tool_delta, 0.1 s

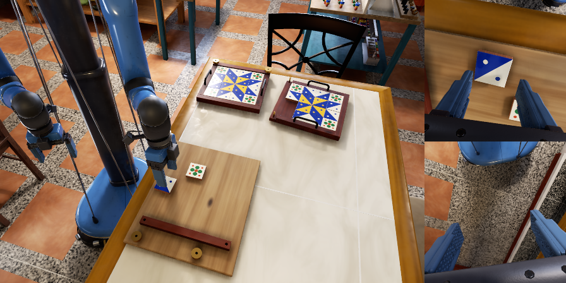R -514 771 630, 0 100 0, 98 0 21, 94. L -131 714 513, 6 99 -14, 32 11 94, 61. Base. Camera 1793, 0 74 67, 100 -1 0

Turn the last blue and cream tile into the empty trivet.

R500500500 L505493510497504503500 B500500500
